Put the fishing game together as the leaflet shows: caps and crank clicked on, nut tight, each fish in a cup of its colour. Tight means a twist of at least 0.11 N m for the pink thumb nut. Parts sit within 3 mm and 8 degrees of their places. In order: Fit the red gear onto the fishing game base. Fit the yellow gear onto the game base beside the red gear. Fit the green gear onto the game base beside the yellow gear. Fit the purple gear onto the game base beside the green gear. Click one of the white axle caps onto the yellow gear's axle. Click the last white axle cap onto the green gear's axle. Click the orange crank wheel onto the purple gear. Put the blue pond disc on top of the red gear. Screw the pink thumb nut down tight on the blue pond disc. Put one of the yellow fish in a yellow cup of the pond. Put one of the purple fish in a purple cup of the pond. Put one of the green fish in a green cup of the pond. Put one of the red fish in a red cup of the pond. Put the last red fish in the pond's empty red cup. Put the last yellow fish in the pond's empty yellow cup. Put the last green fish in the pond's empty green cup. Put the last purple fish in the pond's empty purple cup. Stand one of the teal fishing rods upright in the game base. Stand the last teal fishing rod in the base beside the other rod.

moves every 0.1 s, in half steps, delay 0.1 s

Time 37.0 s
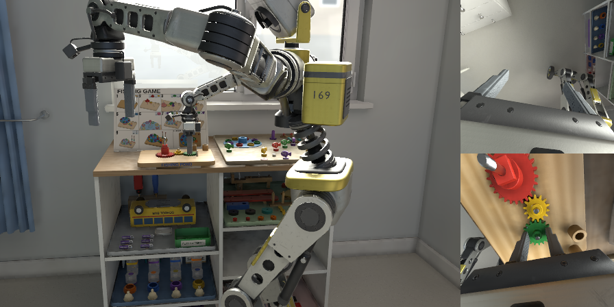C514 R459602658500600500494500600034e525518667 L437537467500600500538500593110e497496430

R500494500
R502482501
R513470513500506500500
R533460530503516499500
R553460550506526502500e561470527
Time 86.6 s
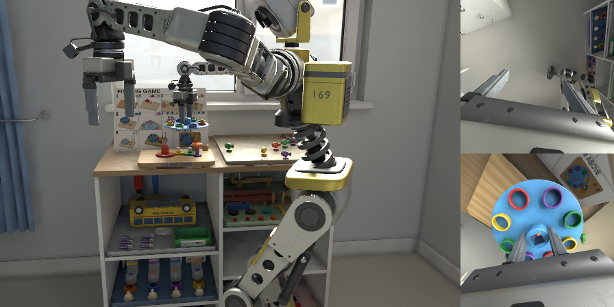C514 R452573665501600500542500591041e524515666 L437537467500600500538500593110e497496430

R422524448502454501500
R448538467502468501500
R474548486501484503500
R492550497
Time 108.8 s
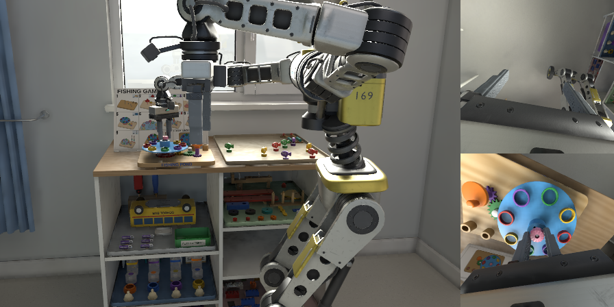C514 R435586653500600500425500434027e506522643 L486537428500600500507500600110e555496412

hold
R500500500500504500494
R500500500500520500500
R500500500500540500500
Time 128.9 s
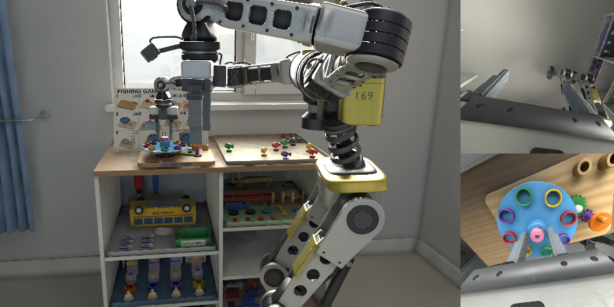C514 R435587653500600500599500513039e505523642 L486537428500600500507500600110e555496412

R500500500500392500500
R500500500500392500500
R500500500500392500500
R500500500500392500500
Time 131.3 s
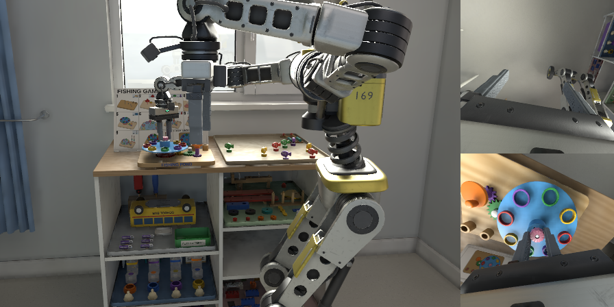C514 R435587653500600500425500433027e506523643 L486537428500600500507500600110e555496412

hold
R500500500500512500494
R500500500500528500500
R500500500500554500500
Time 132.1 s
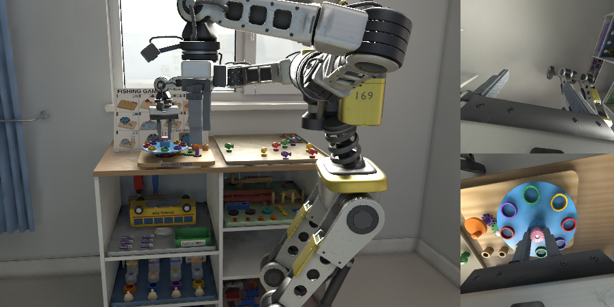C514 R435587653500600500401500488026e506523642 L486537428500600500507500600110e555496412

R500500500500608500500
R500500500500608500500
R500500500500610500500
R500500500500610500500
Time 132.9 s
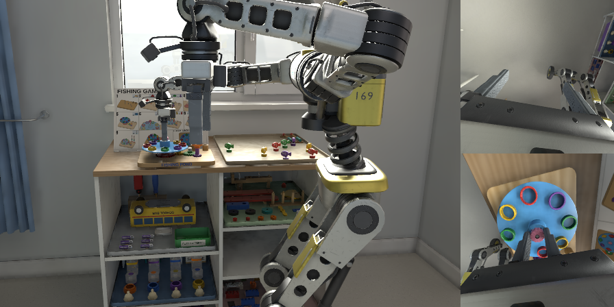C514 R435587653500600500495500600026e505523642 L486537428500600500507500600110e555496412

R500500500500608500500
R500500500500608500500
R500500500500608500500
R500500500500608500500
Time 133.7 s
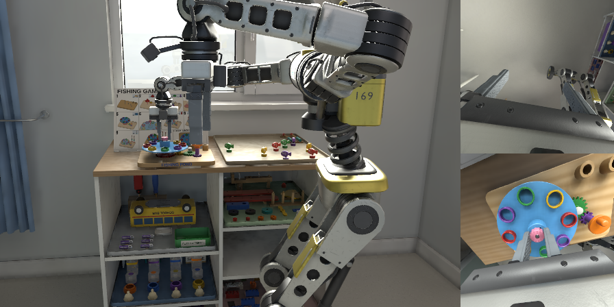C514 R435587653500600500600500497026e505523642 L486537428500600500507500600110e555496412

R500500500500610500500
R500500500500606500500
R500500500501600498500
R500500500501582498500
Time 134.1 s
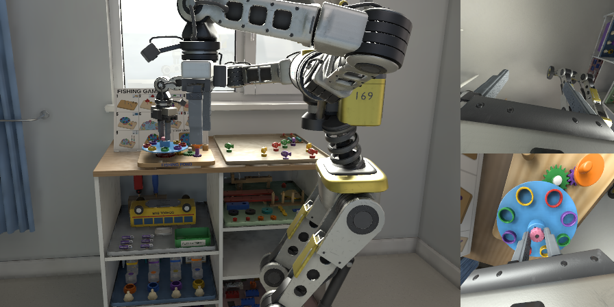C514 R435587653500600500567500426028e506523643 L486537428500600500507500600110e555496412

R500500500500556500500
R500500500500532500500
R500500500500514500500
hold
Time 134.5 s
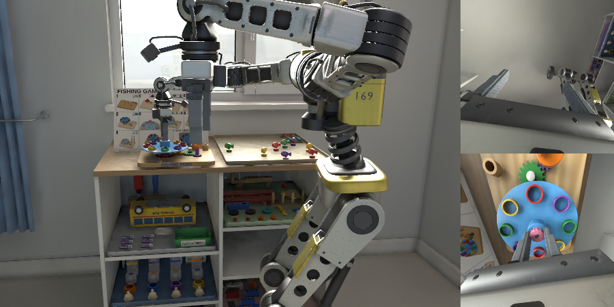C514 R435587653500600500529500404027e505523642 L486537428500600500507500600110e555496412

hold
R500500500500500500515
hold
hold
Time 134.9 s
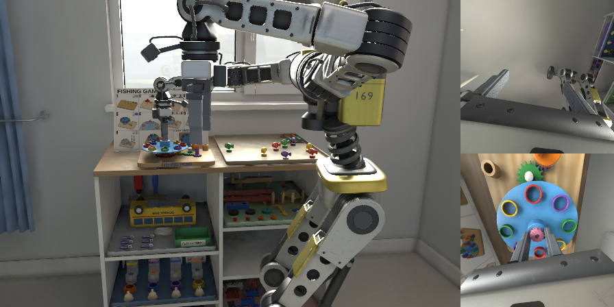C514 R435587653500600500528500404042e505523642 L486537428500600500507500600110e555496412

hold
R500498500
R503488499
R509476501500494500500
R530468505500466500500
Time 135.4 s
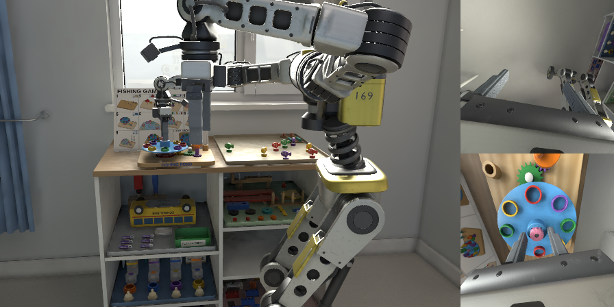C514 R435585653500600500528500404042e506523643 L486537428500600500507500600110e555496412

R554468508500438500500
R572476513500422500500e572478566
R580488512498412499500
R583498510498408499500
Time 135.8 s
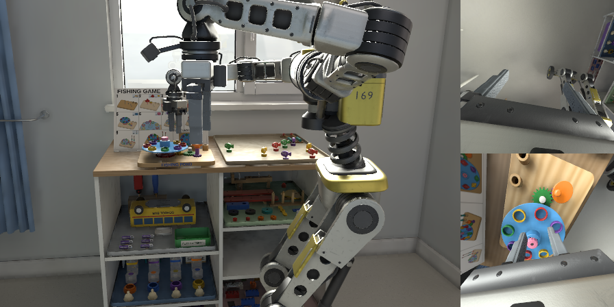C514 R447579655500600501569501428042e517518654 L486537428500600500507500600110e555496412

R583502510498408499494
R582502512498408499500
R582504512498408499494
R582506512501410498500
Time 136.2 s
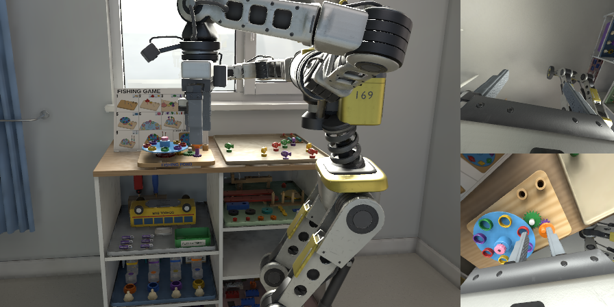C514 R466580657500600500599500490030e535517664 L486537428500600500507500600110e555496412

R581508511501410498497
R581508511498410499500
R582506512498408499500
R582506512500408500500
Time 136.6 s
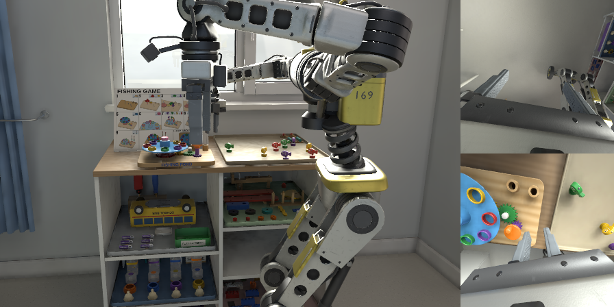C514 R484581660500600500583500555027e552516669 L486537428500600500507500600110e555496412

R581508511500410500500
R580508512499410497500e577492499
R581506513499408497500e578494492
R582506512500408500500e581494487
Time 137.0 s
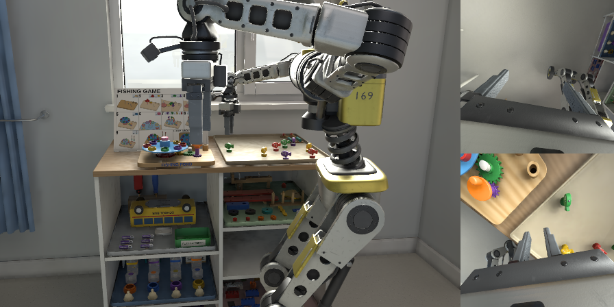C514 R502583663500600500529500596027e570514669 L486537428500600500507500600110e555496412

R582510512500408500500e578490481
R581512511498408499500e573488478
R581516511499408497500e568486474
R581520511500410500500e571484469
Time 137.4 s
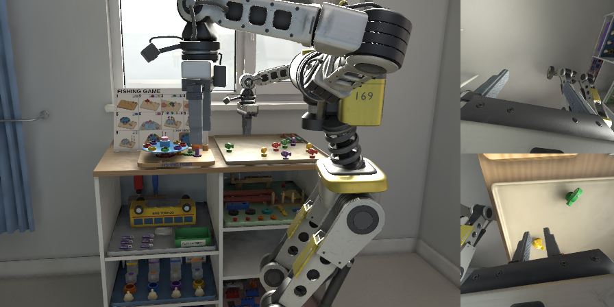C514 R520585665500600500461500592027e587512666 L486537428500600500507500600110e555496412

R578526511500414500500e562484468
R563534509500430500500e541486476
R543538506500450500500e523492486
R523530505500472500500e505496496
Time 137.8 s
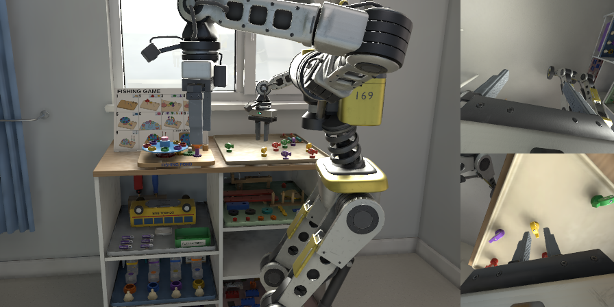C514 R535592667500600500417500555027e600509659 L486537428500600500507500600110e555496412

R508522503e496500502
R501512498e493502503
Re497504501
R500500500
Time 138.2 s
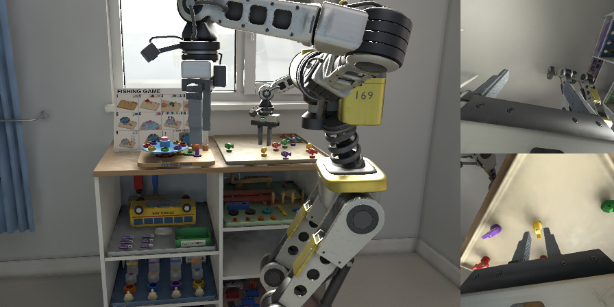C514 R537596668500600500413500549027e601508659 L486537428500600500507500600110e555496412

R499498502500500500500
R500500500
R500502500
R500508500
R500516500
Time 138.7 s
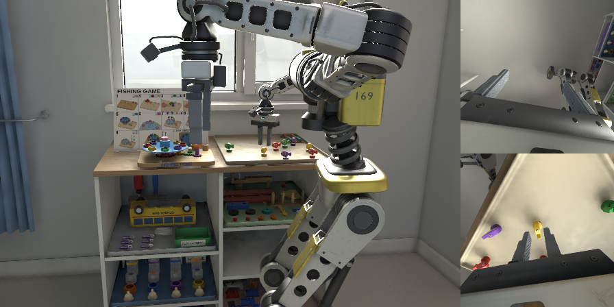C514 R537596668500600500413500549027e601509659 L486537428500600500507500600110e555496412

R500524500
R500528500500502500500
R500524500
R498516499
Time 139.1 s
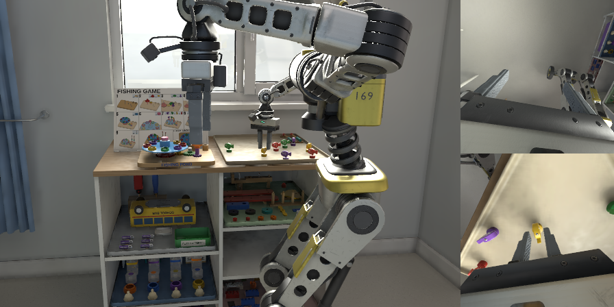C514 R537601668500600500413500549027e599509660 L486537428500600500507500600110e555496412

hold
hold
R502500501500500500473
hold
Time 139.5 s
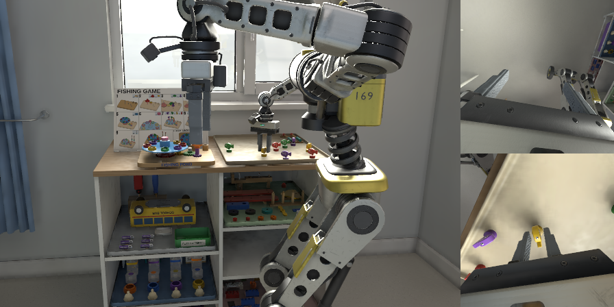C514 R537603667500600500413500549027e597509661 L486537428500600500507500600110e555496412

R500500500
hold
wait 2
R497488501500502500500
R493474500500504500500
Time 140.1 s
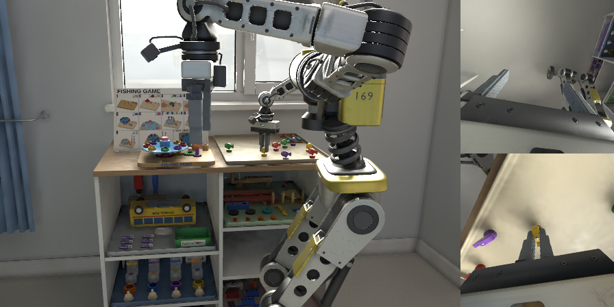C514 R537602668500600500413500549011e597509661 L486537428500600500507500600110e555496412

R471460501500516500500
R442452499500530500500e474512515
R413454499498546499500e442522528
R396462500500556500500e419522534
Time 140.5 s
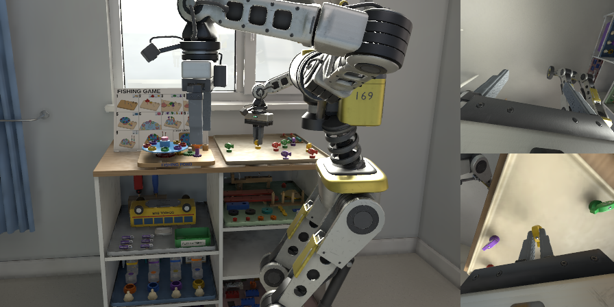C514 R528593667500600500423500563011e596510662 L486537428500600500507500600110e555496412

R384468500501560498500e400520534
R378472499500564500500
R373476498502568501500
R372476500502568501500
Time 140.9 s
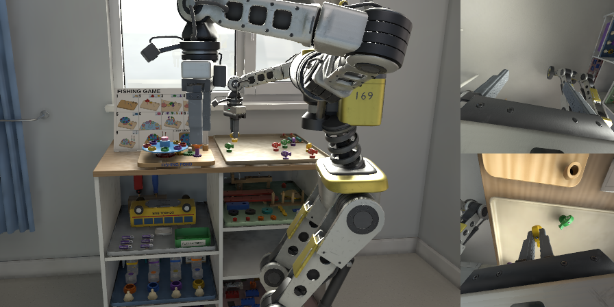C514 R502586667501600500460501592011e575514669 L486537428500600500507500600110e555496412

R372476500502568501500
R373478498502568501500
R375480499502566501500e380502476
R380484500502564501500e383500464
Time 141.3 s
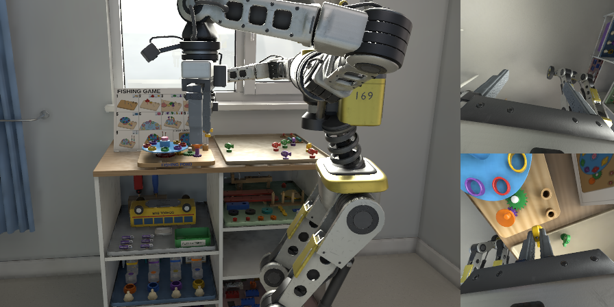C514 R474581667501600500511500599011e548517668 L486537428500600500507500600110e555496412

R388492501502560501500e388500456
R400504501502554501500
R422516503502542501500
R447528502502530501500
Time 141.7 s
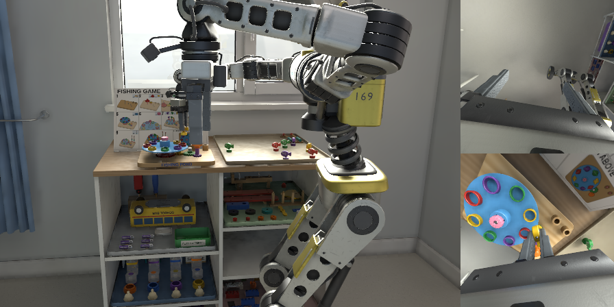C514 R450580666501600499551500586011e523517658 L486537428500600500507500600110e555497412

R473528505502516501500
R491522504
R501512503
R502506501
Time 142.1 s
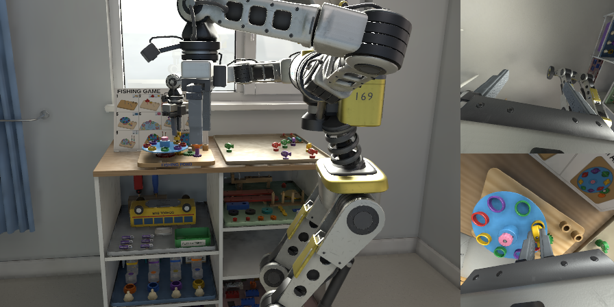C514 R445586667501600500560500580011e514520652 L486537428500600500507500600110e555496412

hold
hold
R502500501501502503500
R501502503
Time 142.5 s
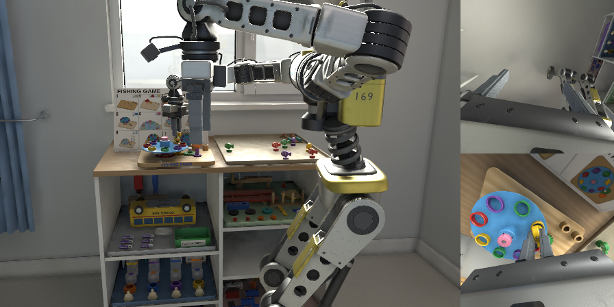C514 R445586667500600500560500580011e514520652 L486537428500600500507500600110e555497412

R501504503
R498508499
R500512500
R500514500
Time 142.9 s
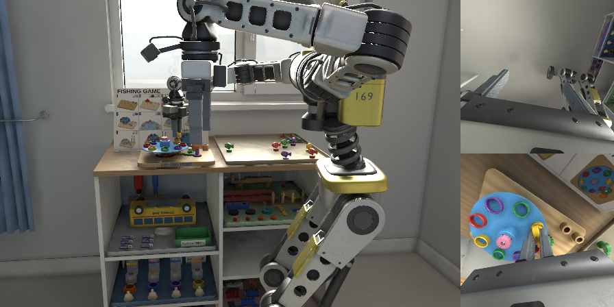C514 R445587667500600500561500580011e515521652 L486537428500600500507500600110e555497412

R500512500
R500508500
R500504500
hold
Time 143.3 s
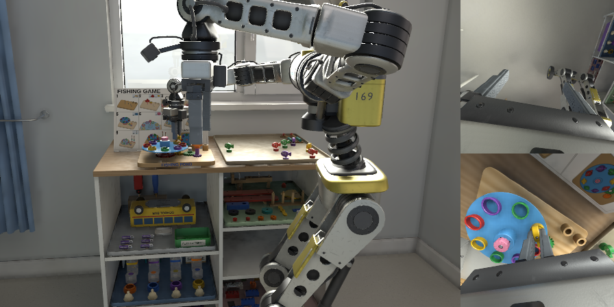C514 R445590667499600500561500579011e515522652 L486537428500600500507500600110e555497412

hold
R500500500502500501516
hold
hold
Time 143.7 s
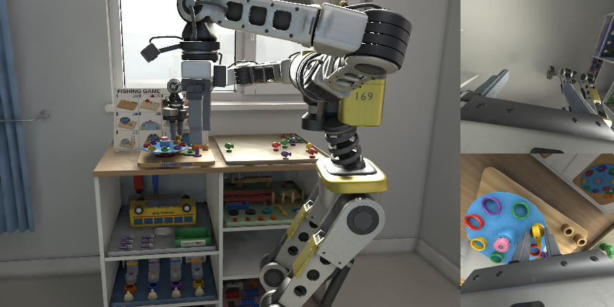C514 R445590667499600501561500580027e515522652 L486537428500600500507500600110e555497412

hold
R500492500
R500480500
R504458500
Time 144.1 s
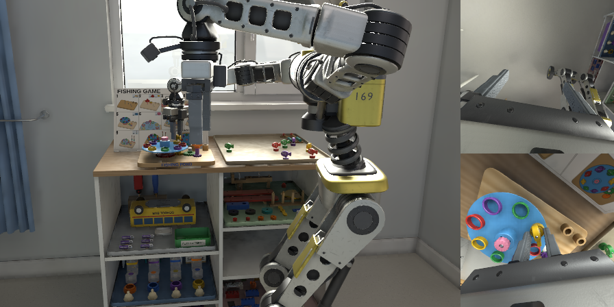C514 R445588667499600501561500579027e515522652 L486537428500600500507500600110e555497412

R510434499
R534430495498496499500
R572448491498494499500
R602470489498492499500
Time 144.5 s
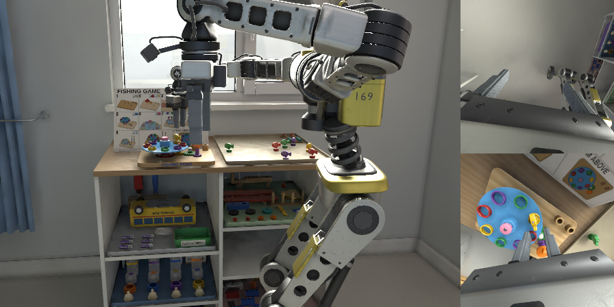C514 R450575666499600501559500581027e520516657 L486537428500600500507500600110e555497412

R616486485497490501500
R622500482497488501500
R625508482497488498500
R627514483497488498500
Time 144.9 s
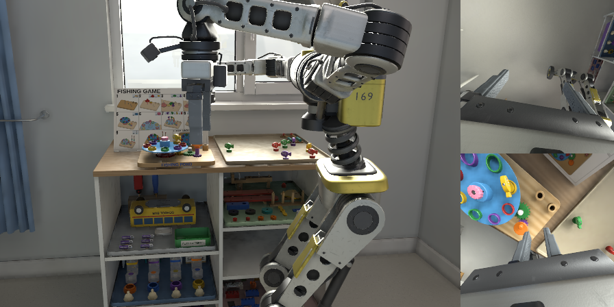C514 R476573663498600500553501585027e545515668 L486537428500600500507500600110e555497412

R629518482497488498500
R634520483497488498500
R634522483496488500500e632496482
R635524481497488501500e632496467
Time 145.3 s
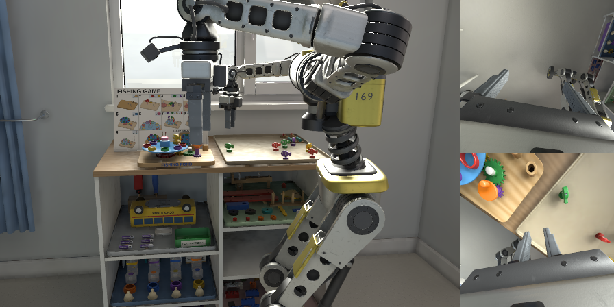C514 R504577660498600498545502589027e573515669 L486537428500600500507500600110e555497412

R635524481498488499500e630494452
R631524483498488499500e627490438
R627526483496488500500e615486426
R617528484496490500500e602484420
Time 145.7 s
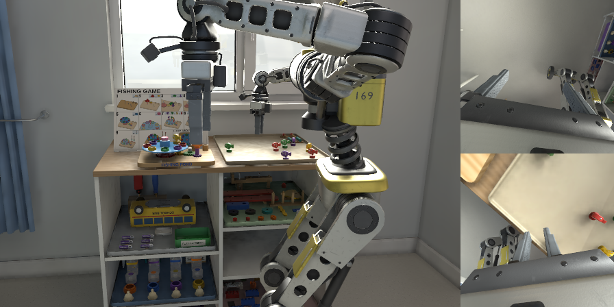C514 R533582656498600497537504593027e602513659 L486537428500600500507500600110e555496412

R607534485498490499500e586484420
R587540486500492500500e554476437
R563542490498494499500e523458467
R536538495e498458496
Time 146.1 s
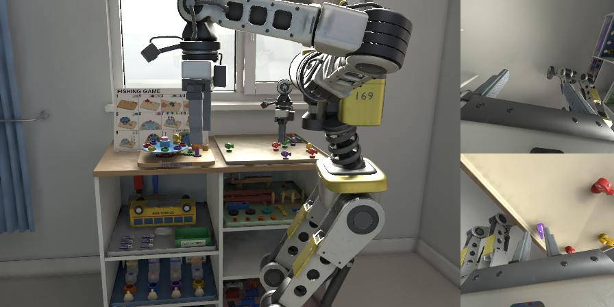C514 R554590653498600495531505595027e620509642 L486537428500600500507500600110e555496412

R515530498e489474510
R504520498e491488511
hold
hold
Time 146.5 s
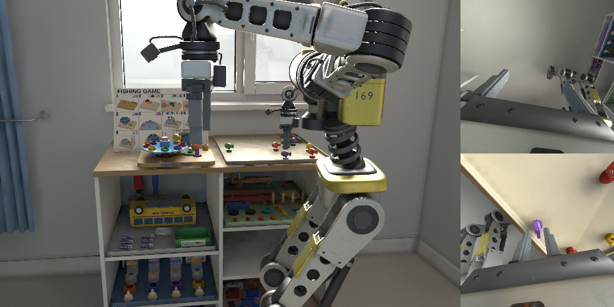C514 R558596652498600495530505595027e619503643 L486537428500600500507500600110e555496412

hold
R500506500
R500516500e487492513
R498526499e479488522
R498530499e479498522
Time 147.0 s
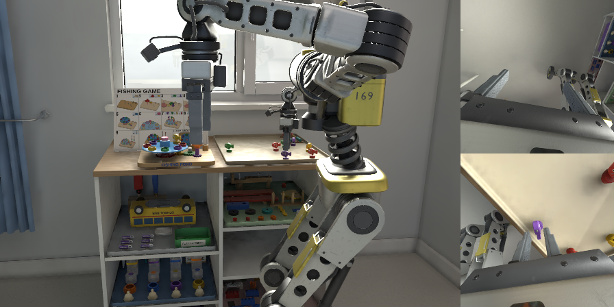C514 R558597652499600495530505595027e618502644 L486537428500600500507500600110e555496412

R500524500
R500516500
hold
hold
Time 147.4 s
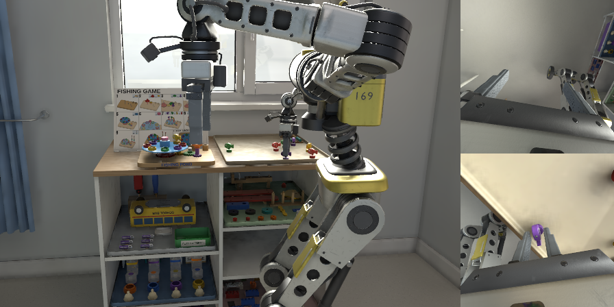C514 R558602652499600495530505595027e614503648 L486537428500600500507500600110e555496412

hold
R500500500500500500473
hold
hold
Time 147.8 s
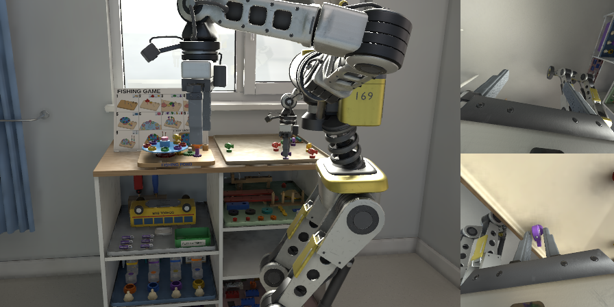C514 R557603652499600495530505595012e614503648 L486537428500600500507500600110e555496412

hold
hold
hold
R500492500
R500480500
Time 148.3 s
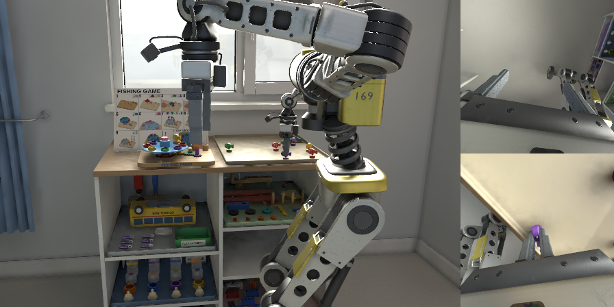C514 R557602652499600495530505595011e614503648 L486537428500600500507500600110e555496412

R500464500
R500450500
R500448500
R500456500e517486477
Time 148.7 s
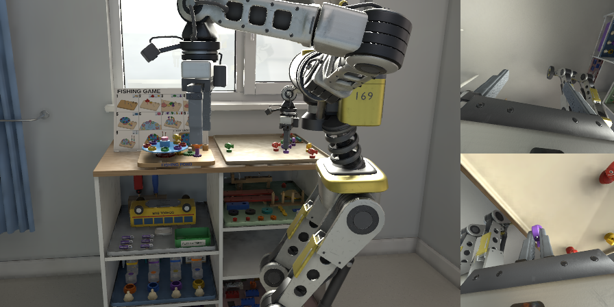C514 R557594652499600495530505595011e616499644 L486537428500600500507500600110e555496412

R500470500
R500482500
hold
hold
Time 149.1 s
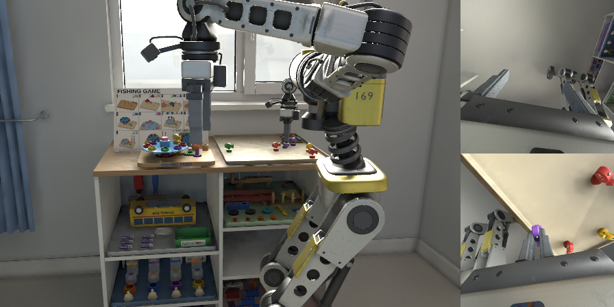C514 R558588652499600495530505595011e619496641 L486537428500600500507500600110e555496412

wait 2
B500500499
B504500493
B512500481
B520499468
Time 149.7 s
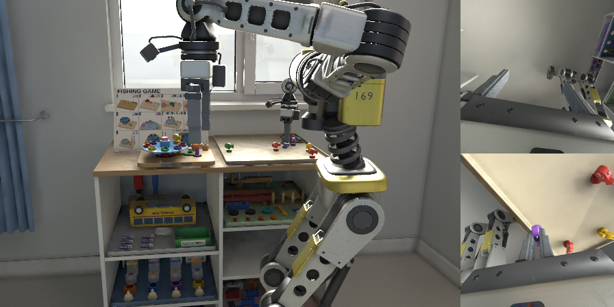C514 R558588652498600495531505595011e619496640 L485537429500600500508500600110e554496412

L494502501 B528499456
R500500500 B534498445
B539498437
R500500500 L498500503 B542497431
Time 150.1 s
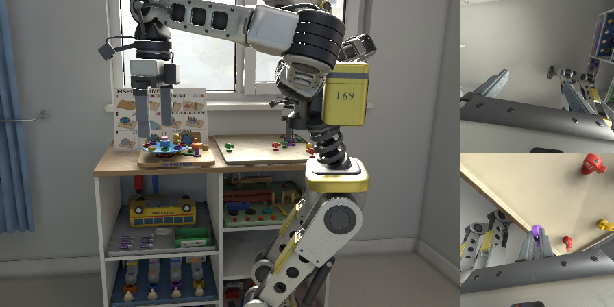C514 R561588654498600495542505590011e620496635 L460537442500600500520500598110e526496417

R502500501 B545497427
B546497425
B545497427
B542497431
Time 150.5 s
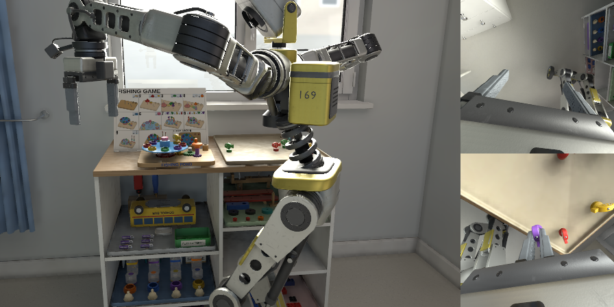C514 R568588657497600496561505579011e621496625 L422537473500600500541500591110e481497434

B538498438
B533498446
L501500498 B526499456
R500500500 B519499468
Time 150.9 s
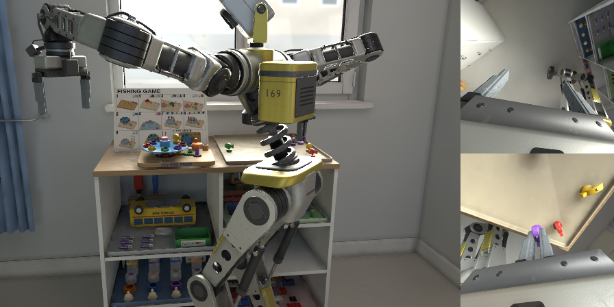C514 R574588659496600496575505566011e620496617 L395537506500600500558500581110e445497456

B511500481
R498500499 L502500497
hold
R500500500
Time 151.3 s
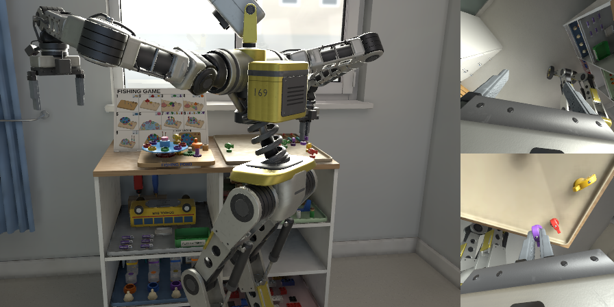C514 R576588659496600496580505560011e619496614 L388537518500600500563500577110e435496465

hold
hold
hold
R488498504500496500500
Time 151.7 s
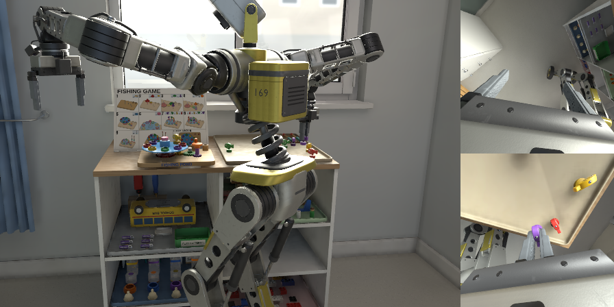C514 R576588659496600496579505561011e619496614 L388537517500600500563500577110e435496464

R469496509500490500500
R443494516502480501500
R417490523502470501500
R391486526503462499500e479536612
